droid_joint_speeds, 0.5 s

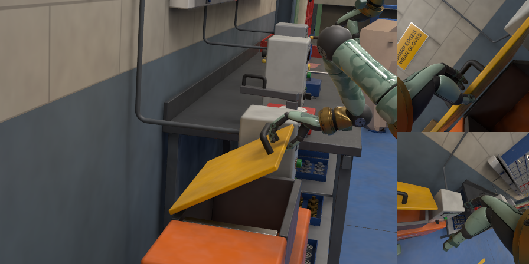R joints 142 -7 71 47 115 85 -129, 444 24 1285, 0 0 -100, 100 0 0, 81, tips 13 -10 103, 18 89 104, 3 90 105. L joints 128 15 35 128 -125 -96 149, 432 215 1070, 39 40 -83, -66 -51 -56, 25, tips 13 -17 106, 18 -57 105, 4 -51 105. Torso joints 771. Camera -689 1159 1459, 82 -52 -25, -52 -85 7

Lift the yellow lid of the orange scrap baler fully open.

[-0.02, -0.02, -0.01, -0.05, 0.00, 0.00, -0.02, 0.00, 0.000, 0.000, 0.000, 0.000, 0.000, 0.000, 0.000, 0.000, 0.000, 0.53, 0.56, -0.22, -0.28, -0.19, 0.72, -0.70, 0.81, 0.001, 0.008, 0.000, 0.000, 0.000, 0.000, 0.000, 0.012, 0.000, 0.000]
